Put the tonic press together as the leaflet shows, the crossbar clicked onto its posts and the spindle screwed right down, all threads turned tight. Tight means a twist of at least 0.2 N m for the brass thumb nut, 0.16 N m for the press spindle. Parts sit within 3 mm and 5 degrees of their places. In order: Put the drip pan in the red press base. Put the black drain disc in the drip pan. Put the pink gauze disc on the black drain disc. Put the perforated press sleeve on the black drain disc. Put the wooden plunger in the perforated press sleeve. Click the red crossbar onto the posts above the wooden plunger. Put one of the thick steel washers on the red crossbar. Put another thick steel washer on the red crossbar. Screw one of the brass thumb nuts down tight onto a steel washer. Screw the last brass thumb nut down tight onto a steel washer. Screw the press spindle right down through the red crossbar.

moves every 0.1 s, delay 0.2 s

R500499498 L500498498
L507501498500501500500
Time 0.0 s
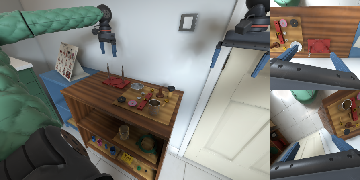C532 R585540347500600500427500568110e657504244 L456549435500600500427500568110e359511356

L517507498500502500500
L528513498500504500500e519490516
L537516498500505500500e528474515
L542518497501505500500e535462513
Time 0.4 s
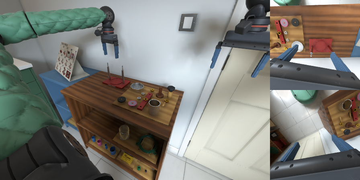C532 R585540347500600500427500568110e658504244 L461551435500600500428500569110e361510358

L546520497501506499500e540465516
L550523497500507499500e543474522
L549531498500506499500
L546539498501506499500
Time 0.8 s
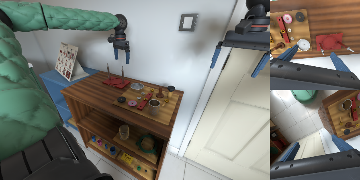C532 R585540347500600500427500568110e657504244 L479560435499600500434500575110e373497362

L538547498501505499500
L531552498500504499500
L521552498500503499500
L513551498
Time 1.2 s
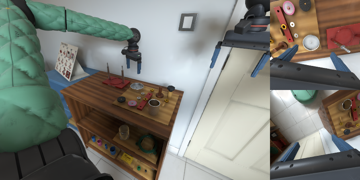C532 R585540347500600500427500568110e657504244 L497579434499600500440500580110e388493372

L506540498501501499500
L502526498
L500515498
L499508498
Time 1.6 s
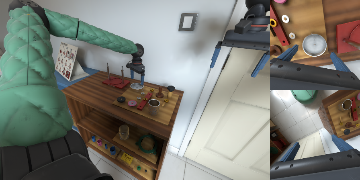C532 R585540346500600500427500568110e657504244 L502598434500600500442500582110e396497379

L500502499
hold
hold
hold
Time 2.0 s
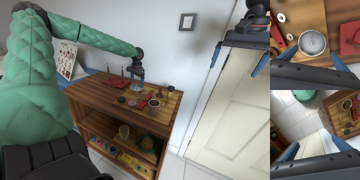C532 R585540346500600500427500568110e657504244 L502602434500600500442500582110e397499380

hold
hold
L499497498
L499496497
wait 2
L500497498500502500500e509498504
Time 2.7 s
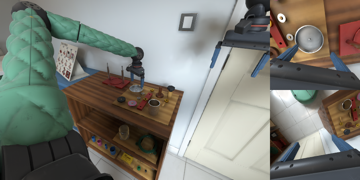C532 R585540346500600500427500568110e657504244 L502602434500600500442500582110e396499380

L499492491500513500500
L497488483500524500500
L496491479500530500500
L496497480500529501500
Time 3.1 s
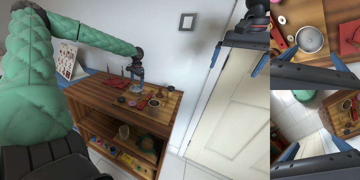C532 R585540346500600500427500568110e657504244 L502601432500600500449500586110e396498380

L498505486500520501500
L500511493500509500500
L500511497500503500500
L500506498
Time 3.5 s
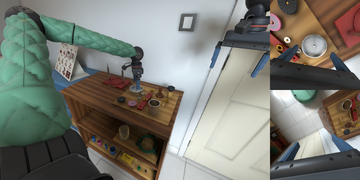C532 R585540347500600500427500568110e657504244 L501600426500600500485500599110e390503379

L500501498
hold
hold
hold
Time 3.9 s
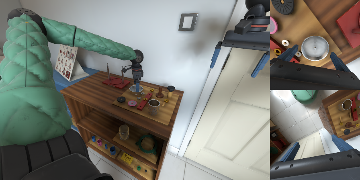C532 R585540346500600500427500568110e657504244 L501604425500600500488500599110e391504379

L500499499
L499500499
L499502499
L500503499
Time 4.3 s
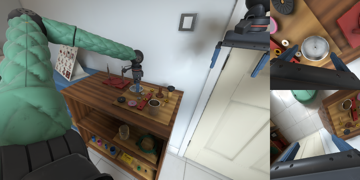C532 R585540347500600500427500568110e657504244 L501604425500600500488500599110e391504380

L500503499
L499502499
L499502498
L500503498
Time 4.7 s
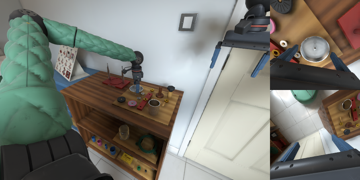C532 R585540347500600500427500568110e657504244 L501606425500600500488500599110e391504380

L500503498
L500503499
L500503499
L500504499
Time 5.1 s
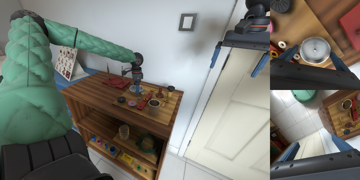C532 R585540346500600500427500568110e657504244 L501608425500600500488500599110e391505381

L499503499
L499501499
hold
L500498498
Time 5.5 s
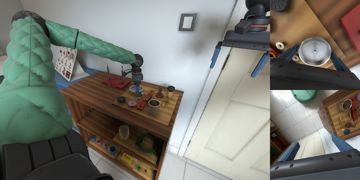C532 R585540346500600500427500568110e657504244 L500610425500600500488500599110e392505381

hold
L500498499500500500485
hold
hold
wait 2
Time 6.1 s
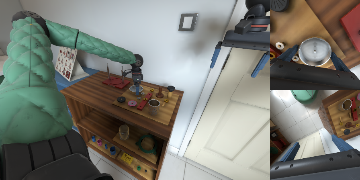C532 R585540346500600500427500568110e657504244 L501610425500600500488500599100e392506381

hold
L500486498
L499471499
R500498498 L498455500
L496443502
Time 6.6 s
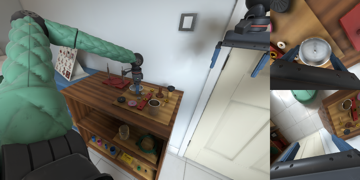C532 R585540346500600500427500568110e657504244 L500607425500600500488500599099e391505381

L491439506500501500500
L485438511500502500500
L477444517500504500500e492493490
L471449522500505501500e490497491
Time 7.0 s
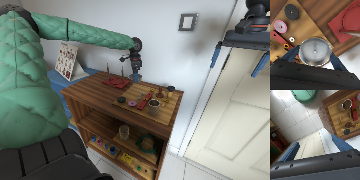C532 R585540346500600500427500568110e657504244 L498584427500600500489500599099e386502375

L464456528500505501500e489503493
L459462532500505500500
L456470535501506500500
L455479535501506501500
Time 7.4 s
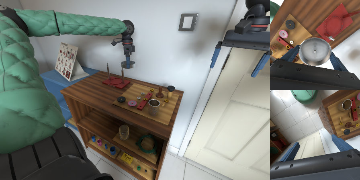C532 R585540347500600500427500568110e657504244 L485564438500600500496500600099e379502370

L456495534501506501500
L460512531500506501500
L469535524500504501500
L481551515501502500500
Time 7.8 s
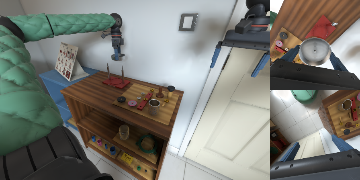C532 R585540347500600500427500568110e657504244 L466558453501600500505500600099e372509368

L490562507501501500500
L496561501e501522509
L499558497
L499551497
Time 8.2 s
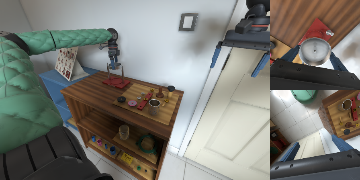C532 R585540346500600500427500568110e657504244 L460581460501600500508500600099e368522370

L499539497
L498525498
L499514498
L499508498
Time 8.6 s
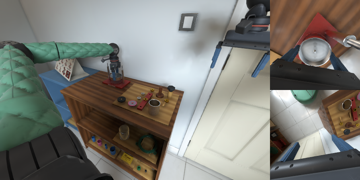C532 R585540346500600500427500568110e657504244 L460602459500600500508500600099e367531372

L499502497
hold
hold
hold
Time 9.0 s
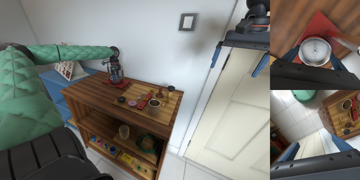C532 R585540346500600500427500568110e657504244 L460606459500600500508500600099e367533373

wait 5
L498497497
hold
hold
hold
L498501498
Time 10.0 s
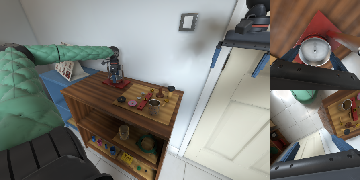C532 R585540346500600500427500568110e657504244 L460605459500600500508500600099e367533373

L497504497
L497505497
L498504498
L498502498
hold
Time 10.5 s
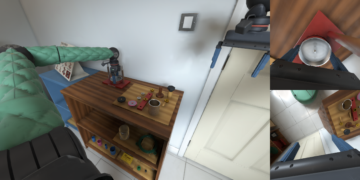C532 R585540346500600500427500568110e657504244 L459608459501600500508500600099e367535373

hold
hold
L499498498
hold
hold
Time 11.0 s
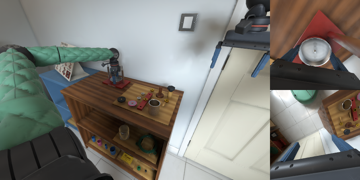C532 R585540347500600500427500568110e657504244 L459608459500600500508500600099e367535373

hold
L499498498500500500511
hold
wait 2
L498493497
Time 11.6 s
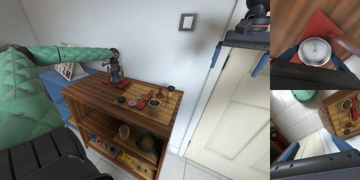C532 R585540347500600500427500568110e657504244 L459609459500600500508500600110e367534373

L498483497
L499468497
L499453497
L500442493
L503439485
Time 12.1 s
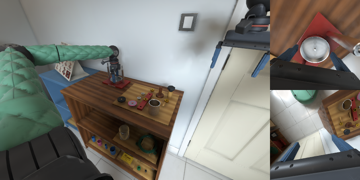C532 R585540346500600500427500568110e657504244 L459602459500600500508500600110e367533372

L506444474
L509455461
L512469450500500500460e493494491
L515481442500500500460
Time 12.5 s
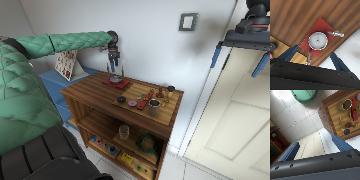C532 R585540346500600500427500568110e657504244 L461578454500600500508500600110e365526369

L516493439500500501460
L516503438499500501465e492501492
L516509438e493497492
L515517440e495496493
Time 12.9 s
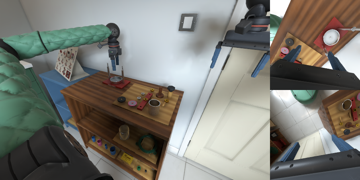C532 R585540347500600500427500568110e657504244 L467570431500600501508499600080e360527364

L515526444e497498496
L513537452
L510545462
L507549474
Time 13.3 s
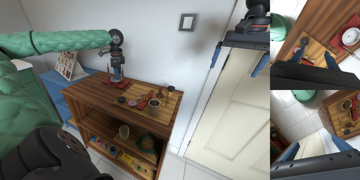C532 R585540347500600500427500568110e657504245 L473577407499600501508499600067e356523359

L504546483
L502533492
L501522495
L500512498
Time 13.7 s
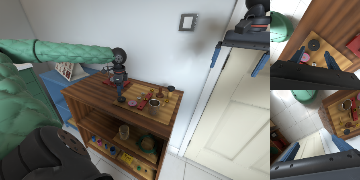C532 R585540347500600500427500568110e657504245 L476597395499600500508500600067e357525360

L499506499
L499502499
hold
hold
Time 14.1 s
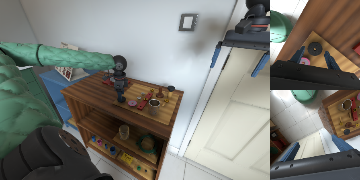C532 R585540347500600500427500568110e657504244 L477604394500600500508500600067e357526361

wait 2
L500498499
L501498500
hold
L500499499
hold
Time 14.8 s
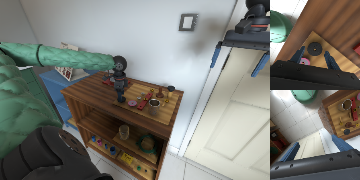C532 R585540347500600500427500568110e657504245 L477604395500600500508500600067e357527361

hold
L499503498
L499508498
L499507498
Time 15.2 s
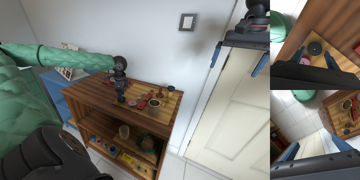C532 R585540347500600500427500568110e657504244 L477605395500600500508500600067e357527361

L500504498
hold
hold
L499498499
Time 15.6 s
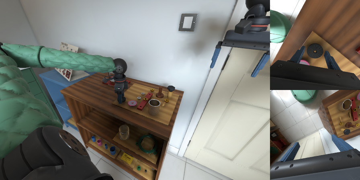C532 R585540347500600500427500568110e657504244 L477608394500600500508500600067e357527362

hold
L500498499500500500482
hold
hold
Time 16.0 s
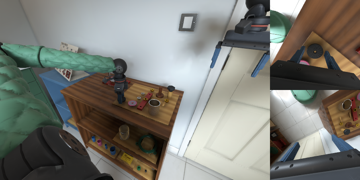C532 R585540347500600500427500568110e657504244 L477608394500600500508500600067e357527362

hold
hold
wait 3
L499486499
L499472501
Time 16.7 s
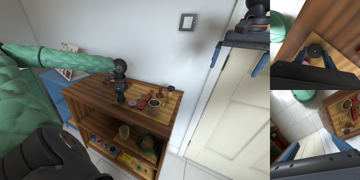C532 R585540347500600500427500568110e657504244 L477608394500600500508500600053e357528362

L498455507
L495446514
L492446526
L489451539
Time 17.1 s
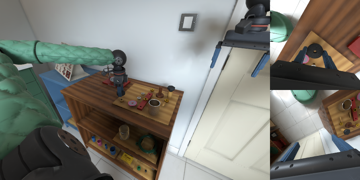C532 R585540347500600500427500568110e657504244 L476595397500600500508500600053e356525360

L486462549
L484473555
L484484555501500500500e511518518
L484490554e512515518
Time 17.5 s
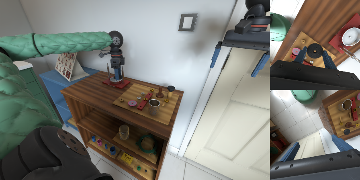C532 R585540347500600500427500568110e657504245 L471576415500600499508501600053e357525360

L485497552e514507517
L484504551e516483511
L485515551e517484512
L487527547
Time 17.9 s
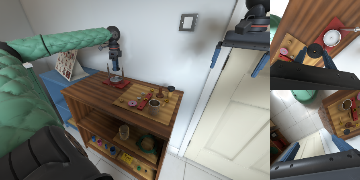C532 R585540347500600500427500568110e657504244 L465573438500600499508501600053e361530366

L489543538
L492551525
L494550513
L497537504
